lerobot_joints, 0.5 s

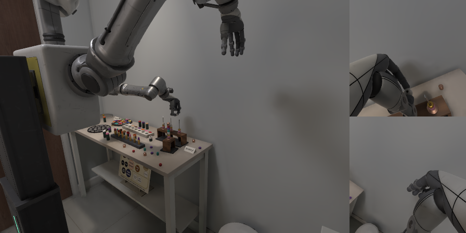R joints 25 126 -6 120 111 -59 34, 500 -456 1337, 0 0 -100, 100 0 0, 104, tips 9 -10 133, 25 112 135, 7 113 135, -11 113 131. L joints 68 27 -74 104 34 -83 99, 652 -65 987, 1 -17 -99, -100 -7 1, 4, tips 17 -36 123, 18 -65 123, 7 -47 72, -11 -45 65. Torso joints 783. Base. Camera -230 -766 1298, 75 60 -27, 62 -78 -2
{"right_j1.pos": 25.4, "right_j2.pos": 126.0, "right_j3.pos": -5.5, "right_j4.pos": 120.1, "right_j5.pos": 111.2, "right_j6.pos": -58.7, "right_j7.pos": 33.6, "right_grip.pos": 100, "right_thumb_x.pos": 8.8, "right_thumb_y.pos": -9.9, "right_thumb_z.pos": 133.1, "right_index_x.pos": 24.9, "right_index_y.pos": 112.2, "right_index_z.pos": 134.9, "right_middle_x.pos": 6.5, "right_middle_y.pos": 112.7, "right_middle_z.pos": 135.3, "right_ring_x.pos": -11.4, "right_ring_y.pos": 113.1, "right_ring_z.pos": 131.3, "left_j1.pos": 68.0, "left_j2.pos": 26.9, "left_j3.pos": -74.2, "left_j4.pos": 104.0, "left_j5.pos": 34.0, "left_j6.pos": -82.7, "left_j7.pos": 99.0, "left_grip.pos": 4, "left_thumb_x.pos": 17.2, "left_thumb_y.pos": -36.0, "left_thumb_z.pos": 122.5, "left_index_x.pos": 18.5, "left_index_y.pos": -65.2, "left_index_z.pos": 123.3, "left_middle_x.pos": 7.2, "left_middle_y.pos": -47.5, "left_middle_z.pos": 72.4, "left_ring_x.pos": -10.7, "left_ring_y.pos": -45.2, "left_ring_z.pos": 64.8, "t1.pos": 783.2, "forward.pos": 0.0, "left.pos": 0.0, "turn_left.pos": 0.0}

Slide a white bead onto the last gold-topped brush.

{"right_j1.pos": 25.3, "right_j2.pos": 126.0, "right_j3.pos": -5.4, "right_j4.pos": 120.1, "right_j5.pos": 111.3, "right_j6.pos": -58.7, "right_j7.pos": 33.6, "right_grip.pos": 100, "right_thumb_x.pos": 8.8, "right_thumb_y.pos": -9.9, "right_thumb_z.pos": 133.1, "right_index_x.pos": 24.9, "right_index_y.pos": 112.2, "right_index_z.pos": 134.9, "right_middle_x.pos": 6.5, "right_middle_y.pos": 112.7, "right_middle_z.pos": 135.4, "right_ring_x.pos": -11.4, "right_ring_y.pos": 113.0, "right_ring_z.pos": 131.4, "left_j1.pos": 68.2, "left_j2.pos": 23.1, "left_j3.pos": -75.4, "left_j4.pos": 101.2, "left_j5.pos": 32.6, "left_j6.pos": -82.9, "left_j7.pos": 100.6, "left_grip.pos": 0, "left_thumb_x.pos": 17.2, "left_thumb_y.pos": -40.0, "left_thumb_z.pos": 121.5, "left_index_x.pos": 19.1, "left_index_y.pos": -62.7, "left_index_z.pos": 122.0, "left_middle_x.pos": 7.2, "left_middle_y.pos": -47.5, "left_middle_z.pos": 73.4, "left_ring_x.pos": -10.6, "left_ring_y.pos": -45.1, "left_ring_z.pos": 64.4, "t1.pos": 782.7, "forward.pos": -0.1, "left.pos": 0.1, "turn_left.pos": 0.0}
